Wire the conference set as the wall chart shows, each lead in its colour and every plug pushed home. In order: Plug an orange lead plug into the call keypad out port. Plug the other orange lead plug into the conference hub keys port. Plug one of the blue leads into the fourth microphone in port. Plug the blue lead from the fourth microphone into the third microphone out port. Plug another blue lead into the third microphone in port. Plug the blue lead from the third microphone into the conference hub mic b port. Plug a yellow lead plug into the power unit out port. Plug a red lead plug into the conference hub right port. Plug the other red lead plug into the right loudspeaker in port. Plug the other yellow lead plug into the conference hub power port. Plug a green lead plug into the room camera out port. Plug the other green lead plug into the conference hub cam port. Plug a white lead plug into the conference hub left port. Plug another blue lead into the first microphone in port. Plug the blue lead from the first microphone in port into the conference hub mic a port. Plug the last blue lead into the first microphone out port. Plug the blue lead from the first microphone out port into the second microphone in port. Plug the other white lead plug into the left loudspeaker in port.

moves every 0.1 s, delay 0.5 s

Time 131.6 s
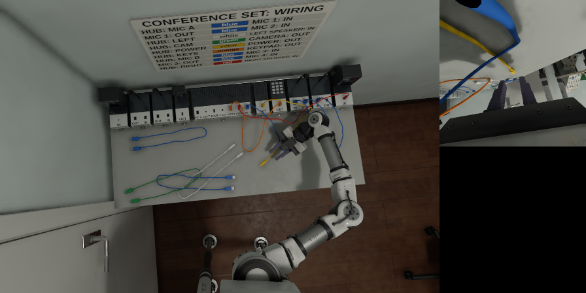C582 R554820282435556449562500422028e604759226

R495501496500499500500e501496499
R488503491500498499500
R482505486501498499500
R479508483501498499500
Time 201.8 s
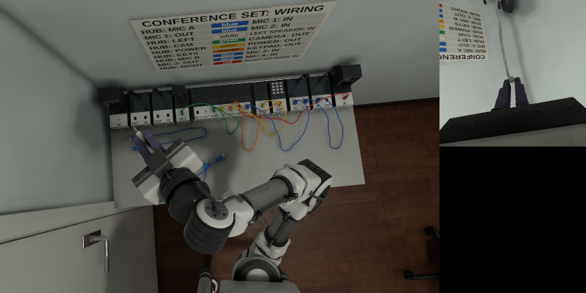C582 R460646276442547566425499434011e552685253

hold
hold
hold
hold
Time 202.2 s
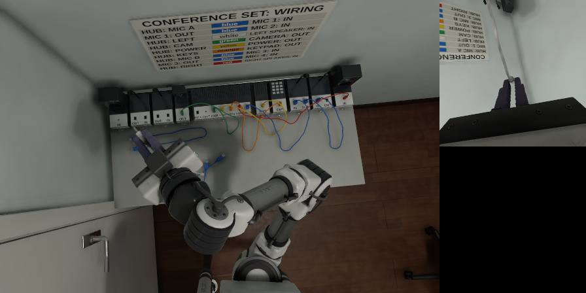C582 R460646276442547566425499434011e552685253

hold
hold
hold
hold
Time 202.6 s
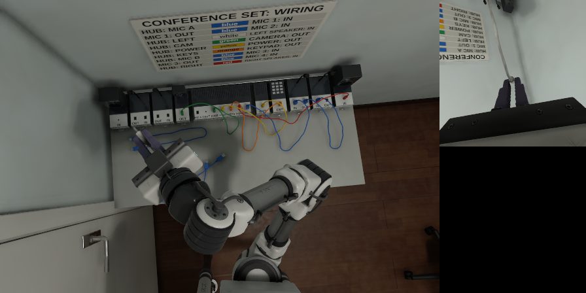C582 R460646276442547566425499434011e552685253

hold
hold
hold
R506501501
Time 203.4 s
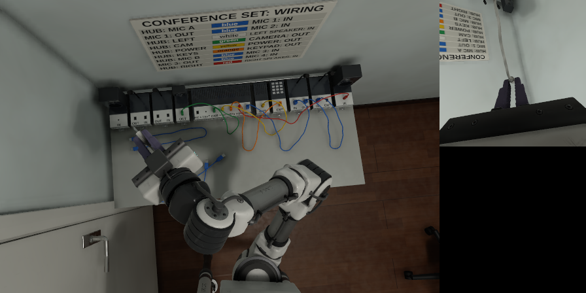C582 R460646276442547566425499434011e552685253

R551505502e531519496
R553505502500500499500e529520495
R552506502e534518488
R551506502498501500500e538516481
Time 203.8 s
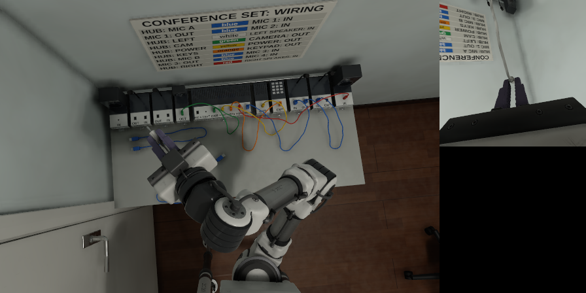C582 R471647276441546566425499434011e559690253

R552506502496503502500e539514476
R552506502493506505500e536513473
R552506502490509508500e531512474
R552506502486513511500e530508468
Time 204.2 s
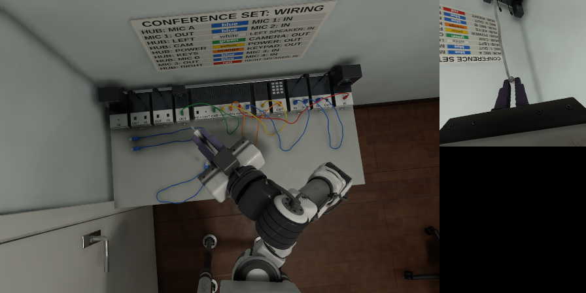C582 R491649277441547566425500434011e569697252

R552506503484515513500e528506466
R552507502483516513500e527504461
R551508502483517514500e522504465
R544513503484517514500e518507469
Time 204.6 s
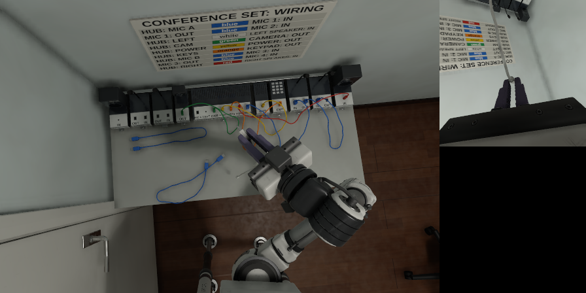C582 R517652278443549567420488441011e589705239

R533520504485517513500e517508468
R518530504485517513500e516513473
R506539504486517513500e514520482
R499545505486517513500e512525488
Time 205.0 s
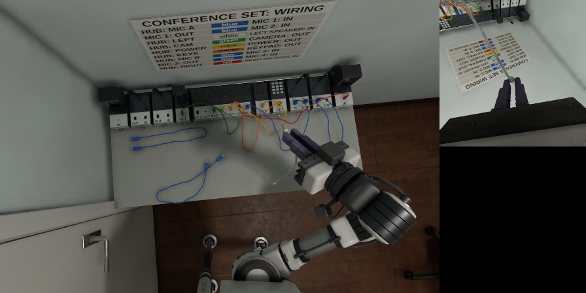C582 R540655278449554567415459468011e600707224

R496547505486517513500e511525487
R493547506487517513500e509522488
R490546507487518513500e507519490
R484543512487519513500e504511494
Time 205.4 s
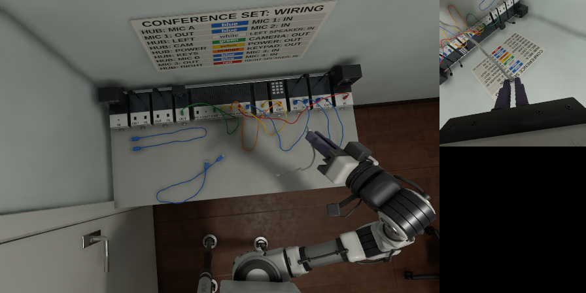C582 R549668280454559567422438501011e607713212

R478540517487520514500e500508506
R471537521487521515500e496501515
R467536523487522515500
R466536524488522515500
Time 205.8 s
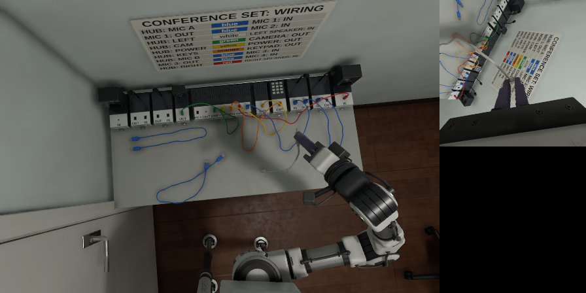C582 R547686282459562566437428529011e610721208

R466537523488523515500
R467538523488523515500e489486520
R468539522489523515500
R469540521490524515500
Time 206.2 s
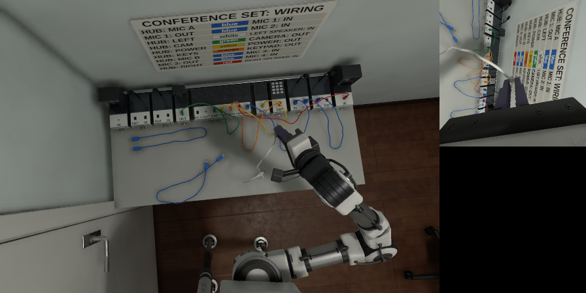C582 R534705291466568565471427562011e609724212

R469541521491525514500
R470542521491525514500
R472543520491524514500
R473544519492525515500e480505532
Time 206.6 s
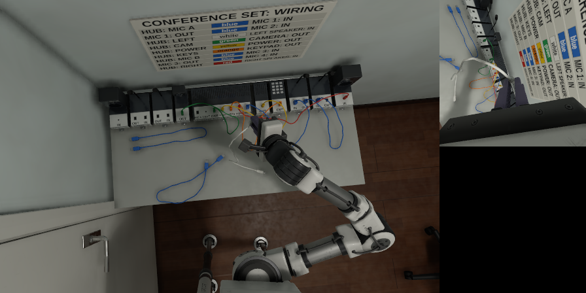C582 R520722301472572563511437577011e605719221

R474545519493526515500e478507532
R475546518493525514500e476513533
R477547518493525514500e476520532
R479549517494526514500e476524530
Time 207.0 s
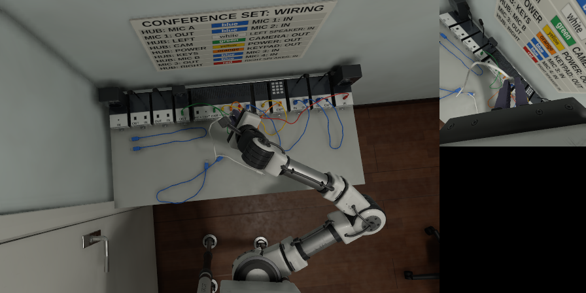C582 R506741310479576561551455573011e598718234

R480549516495526513500
R482551515496524512500
R484553515496522511500e479536520
R486555514497516508500
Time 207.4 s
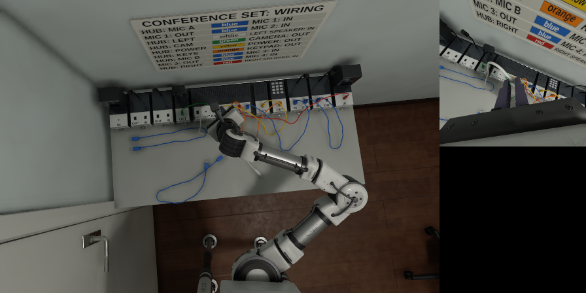C582 R495761318485579559582477552011e588724249

R488555513499509505500e482533511
R491551511500504502500e487527507
R494543509e490524504
R496532506e493518502
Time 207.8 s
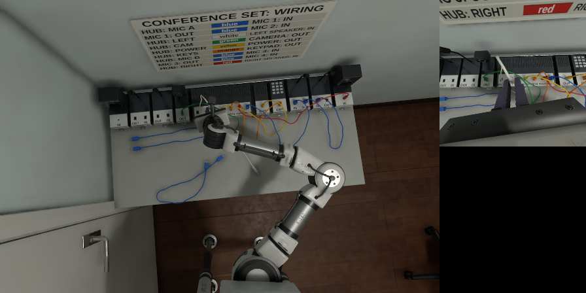C582 R487784324492581557598496519011e578737259

R498523504e495512501
R499514503e498508500
R500507501e499504500
R500502500e500501500
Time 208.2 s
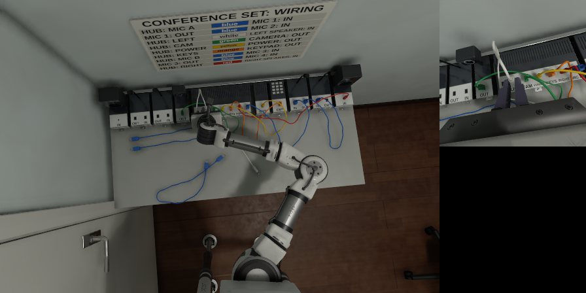C582 R483804328494582557599500511011e573747263

hold
R500500500
hold
hold
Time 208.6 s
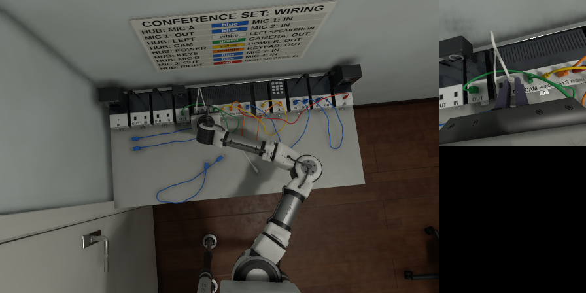C582 R482813330493582557599500511011e571753263

R500501500
R501503499500501501500
R501505499
R500506499
R500506500
R500506500
R500506500
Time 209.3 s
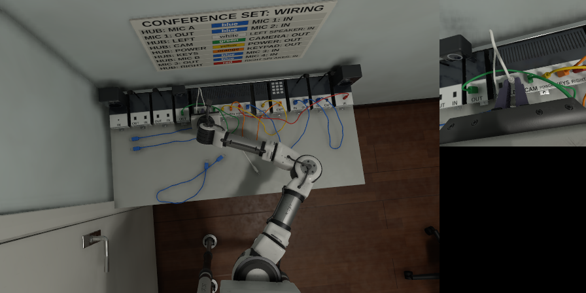C582 R482814330493582557599501511011e571754263

R500507500
R500508500
R500509500
R500509500
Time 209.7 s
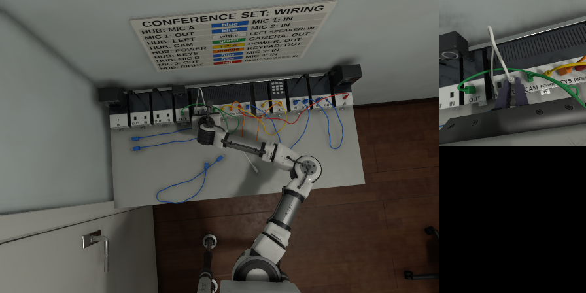C582 R483816329493582557599501510011e571756263

R500511500
R500513501e497502501
R500513501
R500513500
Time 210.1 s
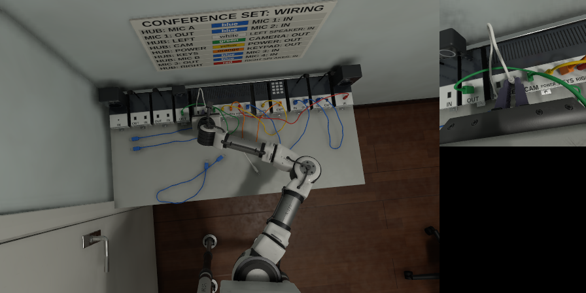C582 R483818329493581558599501510011e571757263

R500515500
R500518500
R500519500
R500519500
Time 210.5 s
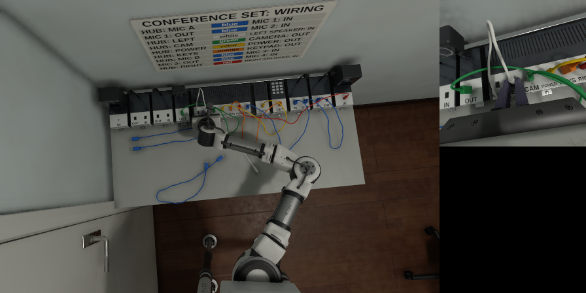C582 R483819329493581559599501510011e571757262

R500502500498500500500
hold
hold
hold
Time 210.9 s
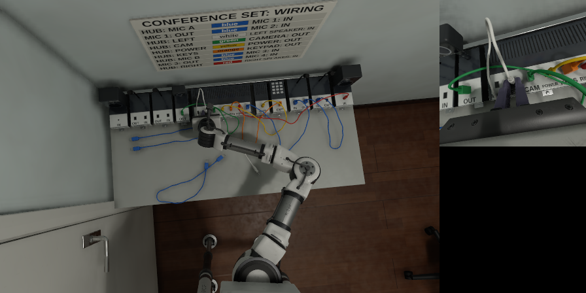C582 R483820329493580560599501511011e570759262

hold
hold
R500501500500500500500
hold
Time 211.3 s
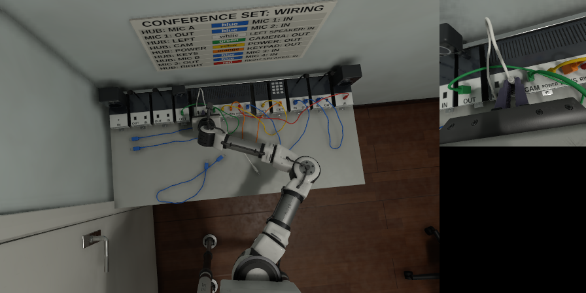C582 R483820329493581559599501511011e571758262

hold
hold
R500500500
hold
hold
hold
R500500500500500500513
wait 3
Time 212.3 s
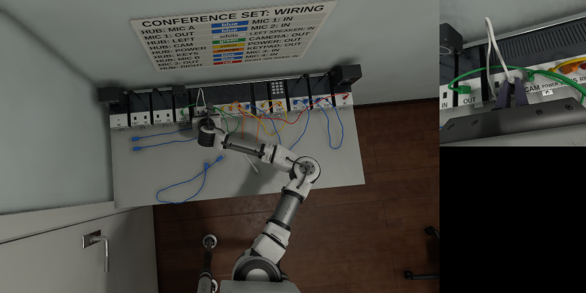C582 R483820329493581559599501511011e571759262

hold
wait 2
R500498497499500500500
R501494494498501500500
R501485490
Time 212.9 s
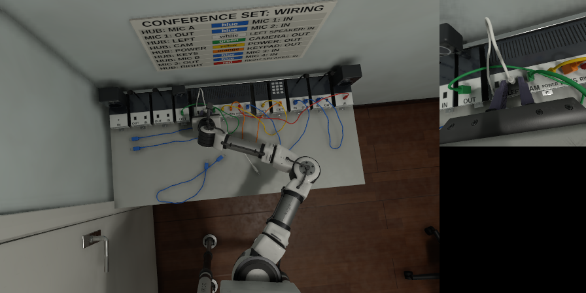C582 R483820329493581559599501511024e571759262

R501476486499500500500
R503466482e509480498
R507461479499500499500e513476496
R518463476497500499500e521478489
R530470472496500499500e530482480
R541479468495500499500e538487470
